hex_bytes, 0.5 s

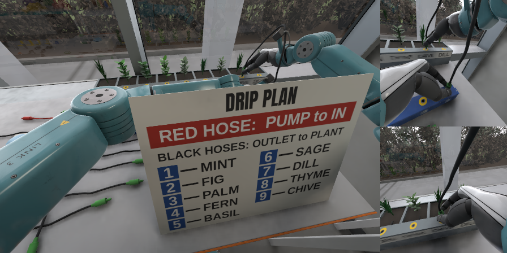R 224 276 539, -67 72 19, 32 4 95, 0, tips 13 37 124, 17 59 125, 7 45 63. L 259 334 386, 78 62 -7, 1 -12 -99, 1, tips 15 -35 124, 16 -58 125, 7 -45 63. Base. Head 0 50. Camera 388, 0 76 64, 100 0 0

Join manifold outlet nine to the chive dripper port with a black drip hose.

7D8802825800800800FFF80D7FF7FF8008008008008008007D47FC81E800800800FFF8057AB7DD8168487DB800800800800800800800800
